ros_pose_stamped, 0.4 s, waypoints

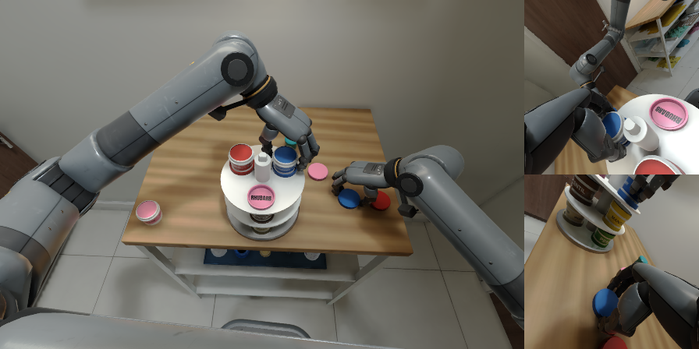R 476 -188 16, 2 -1 -100, 50 86 1, 48, tips 16 13 123, 26 79 125, 6 77 124, -13 40 65. L 463 -11 169, -1 -2 -100, 25 97 -2, 54, tips 16 -11 124, 27 -82 125, 6 -80 125, -13 -42 58. Base. Head 5 55. Camera 121 7 589, 57 5 -82, 9 -100 0
right_pose: {position: {x: 0.4759, y: -0.1884, z: 0.0162}, orientation: {x: 0.261, y: 0.965, z: 0.000, w: 0.013}}
right_gripper: {position: 0.0484}
right_thumb: {thumb_x: 0.0162, thumb_y: 0.0130, thumb_z: 0.1235}
right_index: {index_x: 0.0265, index_y: 0.0790, index_z: 0.1247}
right_middle: {middle_x: 0.0056, middle_y: 0.0766, middle_z: 0.1240}
right_ring: {ring_x: -0.0131, ring_y: 0.0401, ring_z: 0.0646}
left_pose: {position: {x: 0.4635, y: -0.0109, z: 0.1689}, orientation: {x: -0.128, y: -0.992, z: 0.009, w: 0.004}}
left_gripper: {position: 0.0537}
left_thumb: {thumb_x: 0.0161, thumb_y: -0.0107, thumb_z: 0.1237}
left_index: {index_x: 0.0267, index_y: -0.0816, index_z: 0.1251}
left_middle: {middle_x: 0.0056, middle_y: -0.0801, middle_z: 0.1249}
left_ring: {ring_x: -0.0135, ring_y: -0.0424, ring_z: 0.0580}
base: {forward: 0.0000, left: 0.0000, turn_left: 0.000}
head: {pan: 0.095, tilt: 0.960}

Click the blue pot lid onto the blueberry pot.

right_pose: {position: {x: 0.4759, y: -0.1884, z: 0.0282}, orientation: {x: 0.262, y: 0.965, z: 0.001, w: 0.012}}
right_gripper: {position: 0.0334}
right_thumb: {thumb_x: 0.0192, thumb_y: 0.0450, thumb_z: 0.1165}
right_index: {index_x: 0.0255, index_y: 0.0619, index_z: 0.1217}
right_middle: {middle_x: 0.0056, middle_y: 0.0617, middle_z: 0.1200}
right_ring: {ring_x: -0.0132, ring_y: 0.0401, ring_z: 0.0602}
left_pose: {position: {x: 0.4651, y: -0.0108, z: 0.1677}, orientation: {x: -0.128, y: -0.992, z: 0.009, w: 0.004}}
left_gripper: {position: 0.0624}
left_thumb: {thumb_x: 0.0168, thumb_y: -0.0079, thumb_z: 0.1237}
left_index: {index_x: 0.0271, index_y: -0.0863, index_z: 0.1251}
left_middle: {middle_x: 0.0056, middle_y: -0.0866, middle_z: 0.1248}
left_ring: {ring_x: -0.0134, ring_y: -0.0411, ring_z: 0.0652}
base: {forward: 0.0000, left: 0.0000, turn_left: 0.001}
head: {pan: 0.092, tilt: 0.959}
